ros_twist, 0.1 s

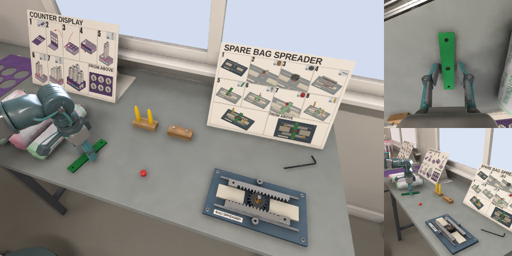R 473 -276 16, 0 0 -100, 26 97 0, 42. Base. Camera 178 -721 617, 64 18 -75, 29 -96 2

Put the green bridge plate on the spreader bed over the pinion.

twist: {linear: {x: 0.004, y: 0.003, z: -0.003}, angular: {x: 0.00, y: 0.00, z: 0.00}}
gripper: {position: 0.016}
cmd_vel: {linear: {x: 0.000, y: 0.000}, angular: {z: 0.00}}
